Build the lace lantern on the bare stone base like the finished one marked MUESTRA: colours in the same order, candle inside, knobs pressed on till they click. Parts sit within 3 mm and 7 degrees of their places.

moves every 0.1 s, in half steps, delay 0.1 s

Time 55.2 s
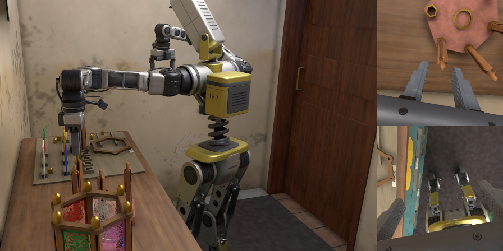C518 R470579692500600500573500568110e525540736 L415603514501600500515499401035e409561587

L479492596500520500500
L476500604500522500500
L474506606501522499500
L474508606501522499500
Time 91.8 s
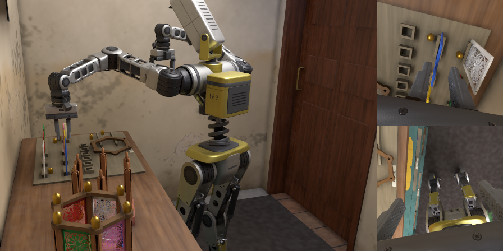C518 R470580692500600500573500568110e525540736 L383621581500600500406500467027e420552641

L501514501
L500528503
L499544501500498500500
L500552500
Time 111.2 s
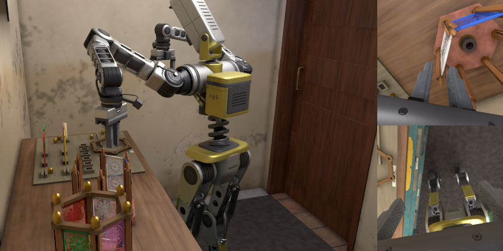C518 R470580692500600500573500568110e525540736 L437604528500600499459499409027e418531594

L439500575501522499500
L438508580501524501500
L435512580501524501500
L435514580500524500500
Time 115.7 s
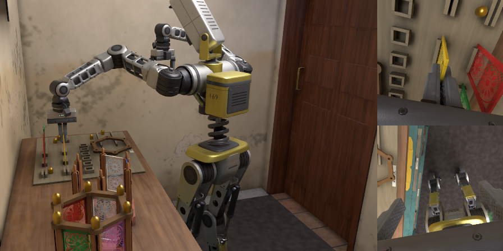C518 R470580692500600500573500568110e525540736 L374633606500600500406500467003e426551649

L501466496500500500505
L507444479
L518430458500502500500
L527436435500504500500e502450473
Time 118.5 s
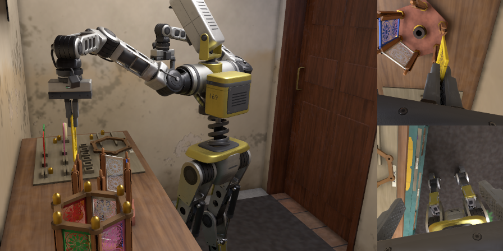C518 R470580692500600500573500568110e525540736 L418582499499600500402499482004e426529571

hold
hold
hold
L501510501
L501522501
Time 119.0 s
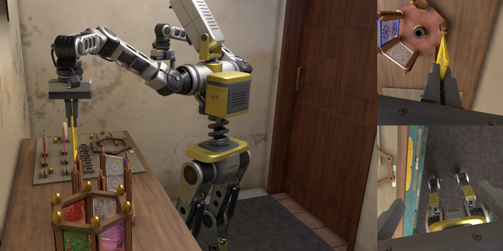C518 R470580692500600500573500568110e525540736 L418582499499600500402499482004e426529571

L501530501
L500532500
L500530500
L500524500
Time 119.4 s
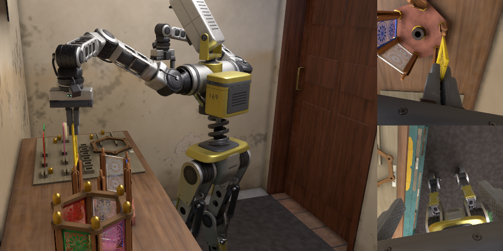C518 R470580692500600500573500568110e525540736 L419589499500600500402500482004e425531571

L500514500
hold
hold
hold
L500514500
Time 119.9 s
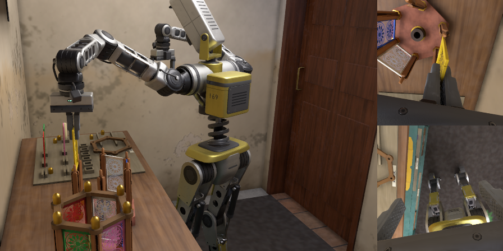C518 R470580692500600500573500568110e525540736 L419591499500600500402500482004e425532571

L500534500
L500558500
L500574500
L500582500
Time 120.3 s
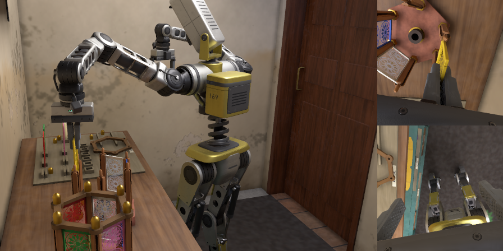C518 R470580692500600500573500568110e525540736 L418603499500600500402500482004e423535570

L500580500
L500570500
L500558500
L499542501
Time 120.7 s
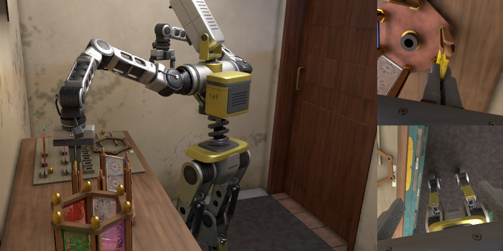C518 R470580692500600500573500568110e525540736 L418619499500600500402500482004e422540567

L500526500
L500512500
hold
hold
hold
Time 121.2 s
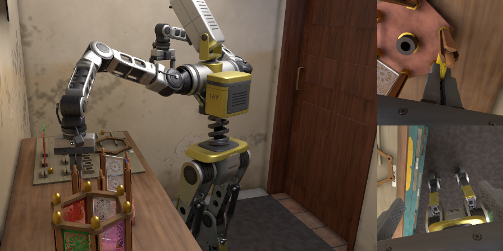C518 R470580692500600500573500568110e525540736 L418622499500600499402500482004e422542567

L500502500500500500519
hold
hold
hold
L500490500
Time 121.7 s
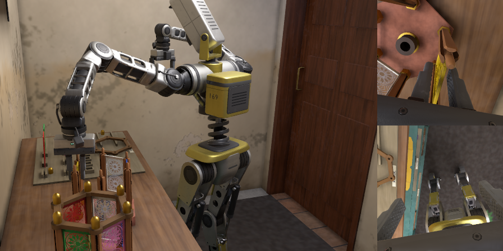C518 R470580692500600500573500568110e525540736 L418622499500600499402500482023e422542567

L500474500
L499448501
L497420503
L490418515
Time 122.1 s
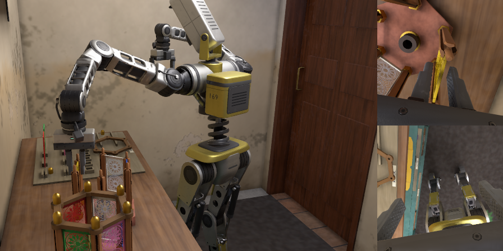C518 R470580692500600500573500568110e525540736 L418614499500600499402499482023e422538569

L477440536
L464468560500496500505
L451492581
L445508590501496499500
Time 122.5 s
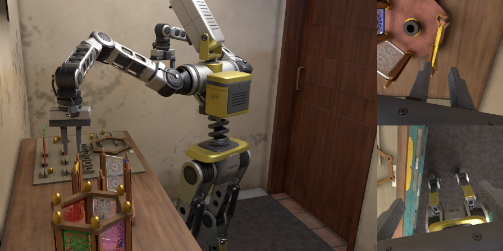C518 R470580692500600500573500568110e525540736 L410603512499600499402499481028e420532582

L442514592501496499500
L442514592500496500500
L443514591500496500500
L443514591501496501500
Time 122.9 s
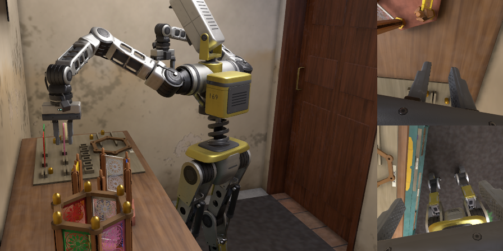C518 R470580692500600500573500568110e525540736 L399606530500600499402500478028e417531599

L442514592501496501500e500502564
L442514592501496499500e502506562
L443514591501496499500
L442514592501496501500
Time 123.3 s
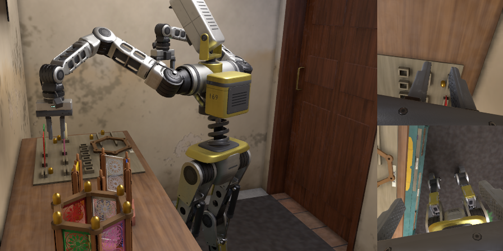C518 R470580692500600500573500568110e525540736 L385609553500600499403500474028e417533614

L442514592501496501500
L443514591500496500500
L442514590500496500500
L440514591500496500500
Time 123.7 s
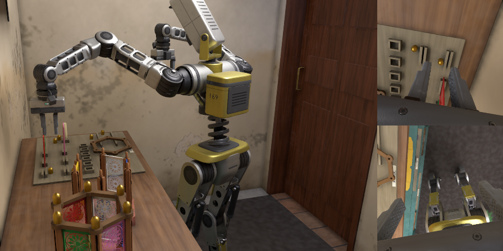C518 R470580692500600500573500568110e525540736 L374612571500600499404500472028e417538626

L442514592501496501500
L443516591501496501500
L445518587500496500500
L455522569500496500500e497524511
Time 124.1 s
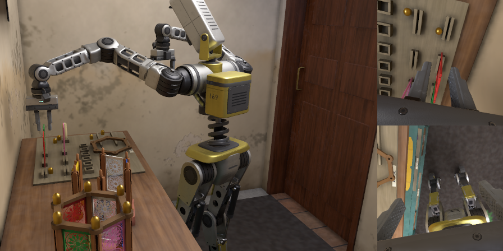C518 R470580692500600500573500569110e525540736 L359616593500600499405500468028e417546633

L472526543
L488520520501498501500
L496508507
L499502501
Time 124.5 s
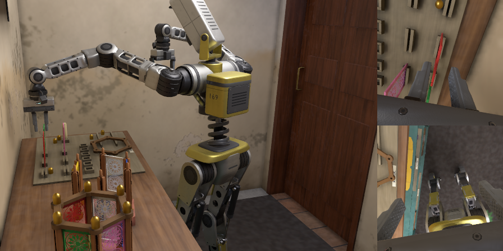C518 R470580692500600500573500569110e525540736 L355620599500600499406500467028e417548634

hold
hold
L501512499
L500526500
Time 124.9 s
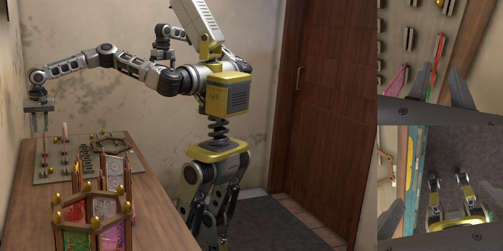C518 R470580692500600500573500568110e525540736 L355621600499600500406499467028e417549634

L500542500
L500550500
L500544500
L499528499
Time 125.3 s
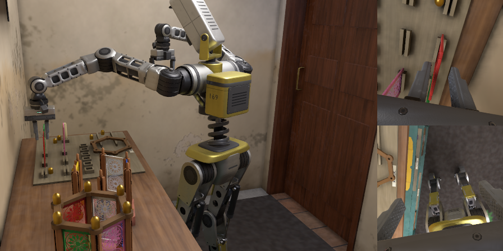C518 R470580692500600500573500568110e525540736 L355631600500600499406499467028e415554634

L500514500
hold
hold
L500498500500500500495
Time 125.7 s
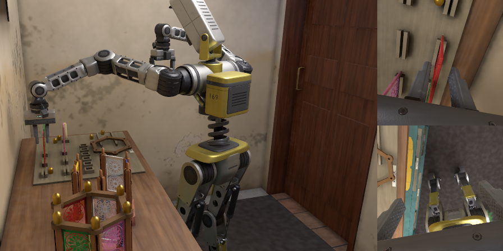C518 R470580692500600500573500568110e525540736 L355633600500600500406499467028e415555634

hold
L500500500500500500495
hold
L500500500500500500495
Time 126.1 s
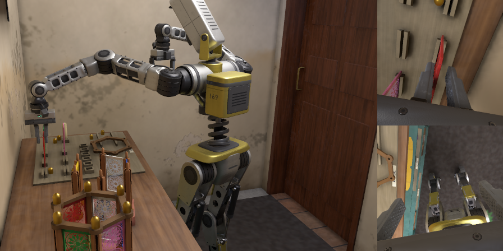C518 R470580692500600500573500568110e525540736 L355633600500600500406499467013e415555634

hold
L500500500500500500496
hold
L500500500500500500497
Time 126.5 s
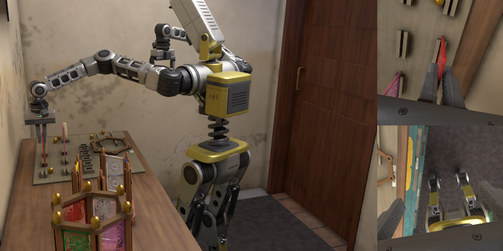C518 R470580692500600500573500568110e525540736 L355633600500600500406499467009e415555634

hold
L500500500500500500497
hold
hold
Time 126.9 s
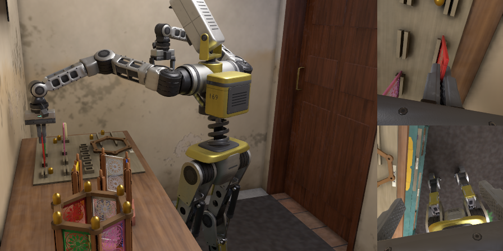C518 R470580692500600500573500568110e525540736 L355633600500600500406500467003e415555634

L499500499500500500505
hold
hold
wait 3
L500484500
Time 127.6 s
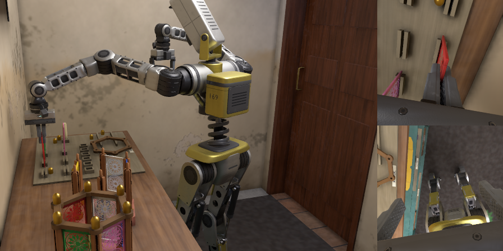C518 R470580692500600500573500568110e525540736 L355633600500600500406500467004e415555633

L503464497499502501500
L516442482499508501500
L530430462500516500500
L548438443501524499500
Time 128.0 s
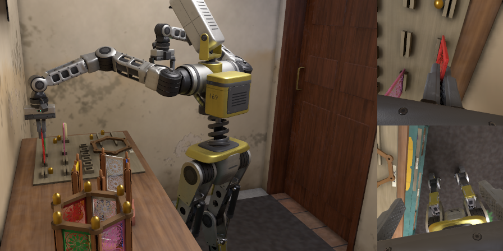C518 R470580692500600500573500568110e525540736 L358623597499600499404499471004e417547634

L559452429500530500500
L562458423500532500500
L564458425499532499500e515446472
L565458423499532499500e515446463
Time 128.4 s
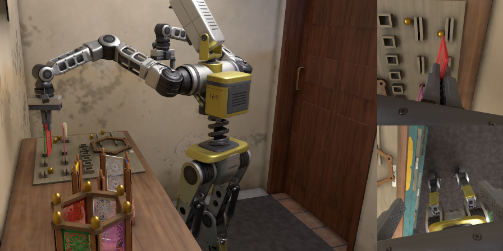C518 R470580692500600500573500568110e525540736 L371612581499600500400499493004e420535629

L564458422500534500500
L564460422500534500500
L562460423499532499500
L562458423499532499500
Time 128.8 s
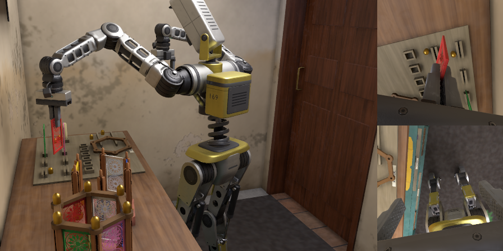C518 R470580692500600500573500568110e525540736 L387602562499600500402499521004e424525620

L562458423500534500500
L564458422500534500500
L564458422499532499500e526462441
L562460423499532499500
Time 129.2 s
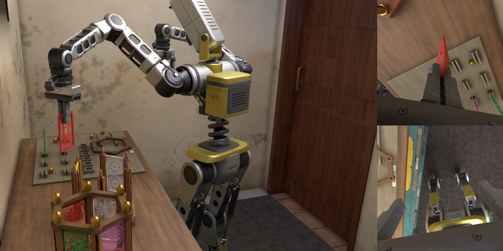C518 R470580692500600500573500569110e525540736 L399593546499600500409499542004e429516607

L562458423500534500500
L564458422500532500500
L562460423499532499500e514494451
L559466426499530499500e492512457
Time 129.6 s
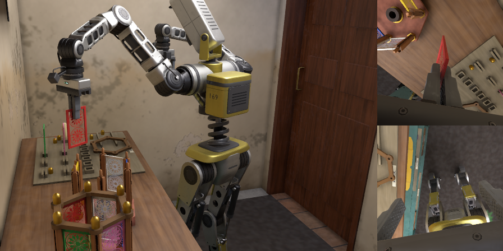C518 R470580692500600500573500568110e525540736 L413584529499600500422499563004e434511594

L551474434500528500500e484520460
L535494455500520500500e481522471
L519512476499510501500e480522486
L506512492e487514496
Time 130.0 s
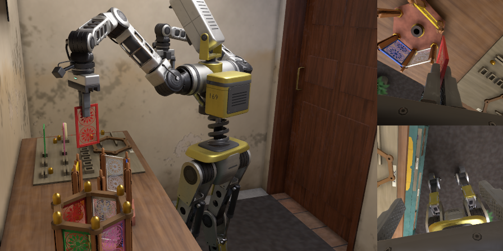C518 R470579692500600500573500568110e525540736 L423581517500600500435500576004e431516588

hold
hold
hold
hold
hold
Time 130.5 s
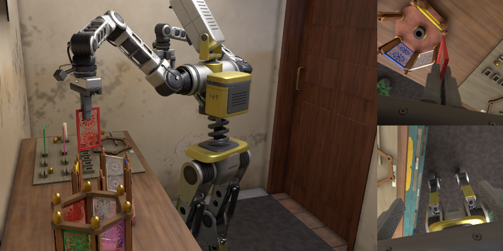C518 R470580692500600500573500568110e525540736 L423582517499600500435500576004e430516588

L499500501
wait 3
L501510499
L504520499
L503530500
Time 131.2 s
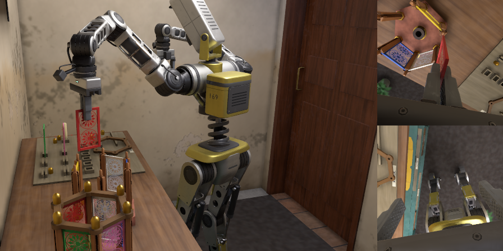C518 R470580692500600500573500569110e525540736 L424584517499600499435500576004e430517588

L500532500
L500530500
L500526500
L500514500
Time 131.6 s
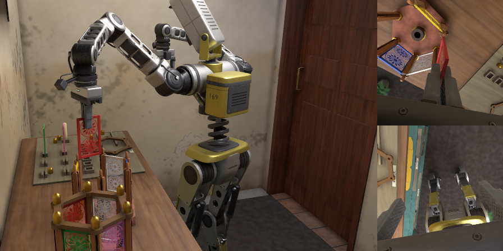C518 R470580692500600500573500569110e525540736 L424590517499600500435500576004e429518587

L500504500
hold
hold
L500514500
L500532500
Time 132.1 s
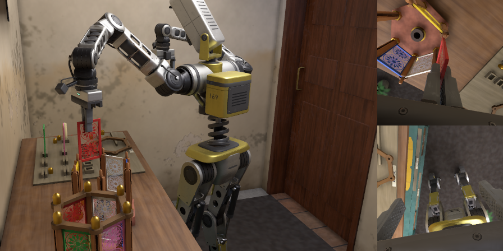C518 R470580692500600500573500568110e525540736 L424592517499600499435500576004e428519586

L500556500
L500574500
L500582500
L500582500
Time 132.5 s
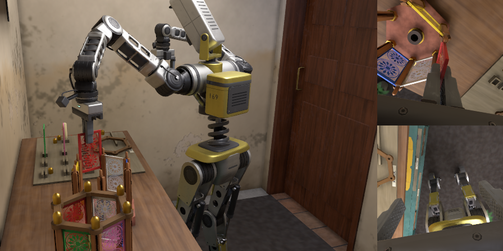C518 R470580692500600500573500568110e525540736 L424607517499600500435500576004e426523582

L500572500
L500558500
L500540500
L500526500
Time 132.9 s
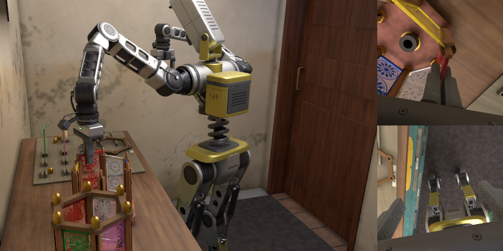C518 R470580692500600500573500568110e525540736 L424620516499600500435500576004e424527578

L500512500
hold
hold
L500504500500500500519
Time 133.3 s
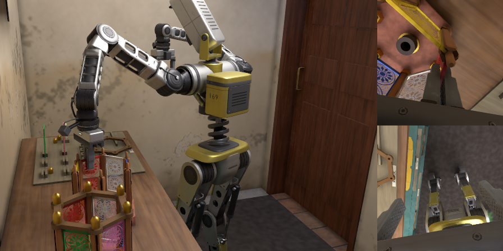C518 R470580692500600500573500568110e525540736 L424622516499600500435500576009e424528577

hold
L500500500
hold
L500490500
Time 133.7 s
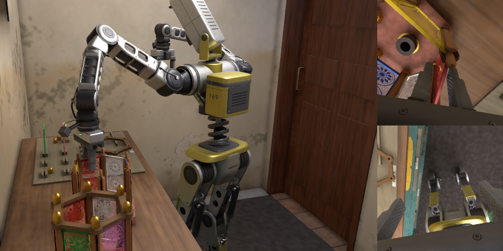C518 R470580692500600500573500568110e525540736 L424622517499600500435500576023e424528577

L500476500
L497454503
L496434510501498499500
L487436527501492499504
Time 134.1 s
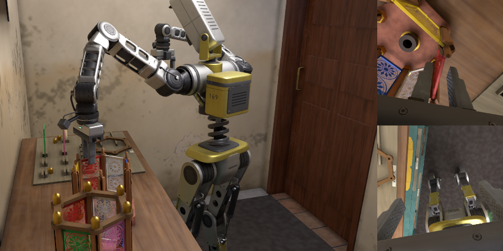C518 R470580692500600500573500568110e525540736 L423611518499600500434500575023e425524581

L475460552500484500500
L465484573500478500500
L458500586500474500500
L453508593500472500500
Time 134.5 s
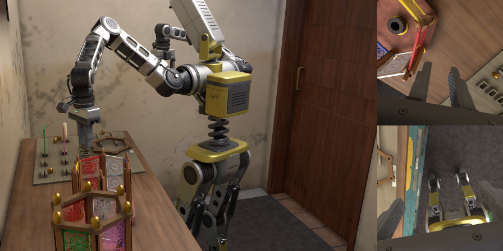C518 R470580692500600500573500568110e525540736 L416607532499600499424500565027e424522597

L452510594501472499500
L452508594501472499500
L453508593500472500500
L453508593500472500500
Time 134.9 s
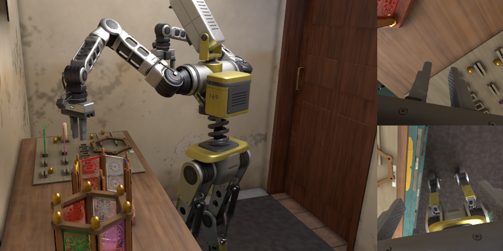C518 R470580692500600500573500568110e525540736 L405609553500600499412500547027e423525617

L455510594501472501500
L453510593501472501500
L453508593500472500500
L452508594500472500500
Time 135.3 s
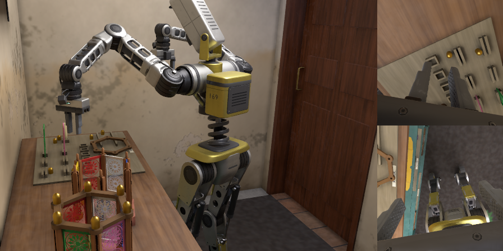C518 R470580692500600500573500568110e525540736 L395611574500600499404500527027e425531634

L452508594501472501500e520524556
L453508593503470500500e519524548
L453508593503470500500e519528546
L450510593500472500500e518530541
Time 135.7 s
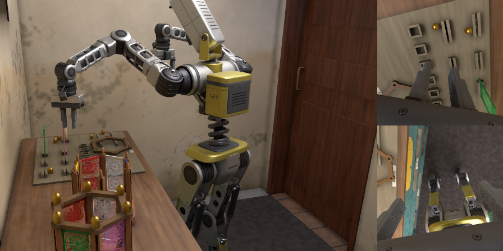C518 R470580692500600500573500568110e525540736 L384613595500600500400500505027e430537646

L452510594500472500500
L453508593500472500500
L452508591501470501500
L452510591501470501500
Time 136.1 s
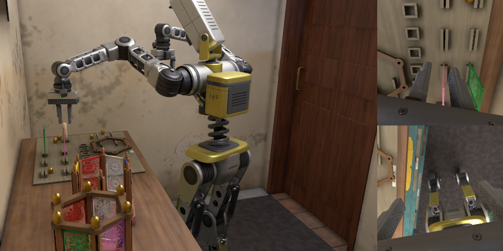C518 R470580692500600500573500568110e525540736 L373615616500600499401500484027e433544653

L455512588500472500500
L463518572500478500500
L478522543501486501500
L490520518
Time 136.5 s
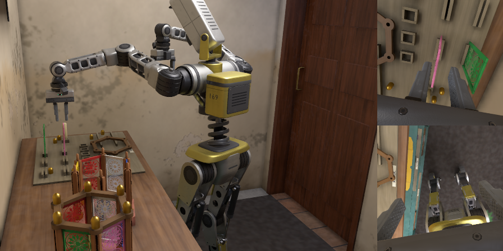C518 R470580692500600500573500569110e525540736 L365620632500600499405500468027e432551656

hold
hold
hold
hold
hold
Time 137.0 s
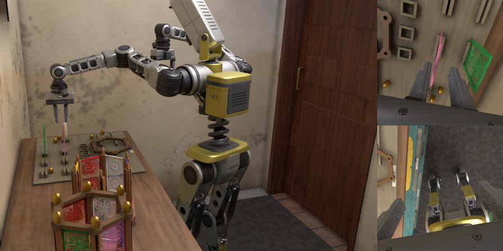C518 R470580692500600500573500568110e525540736 L365620632500600500405499468027e432552656

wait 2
L503512500500498500500
L503528500
L501544501
L500552500
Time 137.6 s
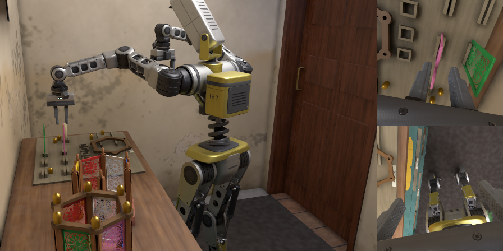C518 R470580692500600500573500568110e525540736 L366625632499600500406499467027e431554656

L500544500
L499528499
L500512500
hold
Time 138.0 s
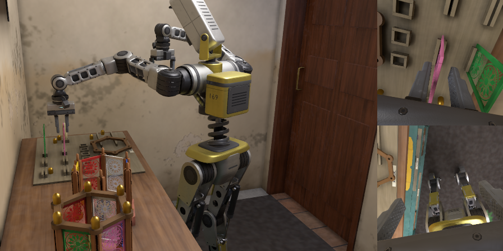C518 R470580692500600500573500568110e525540736 L365633632500600500406500467027e430558656

hold
L500500500500500500495
hold
L500500500500500500495
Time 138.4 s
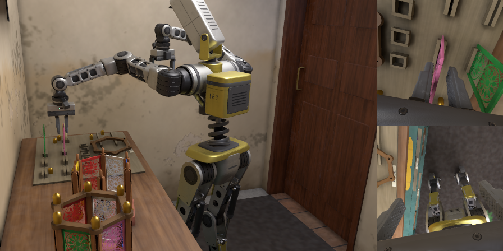C518 R470580692500600500573500568110e525540736 L366633632500600500406499467022e431558656

hold
L500500500500500500495
hold
L500500500500500500497
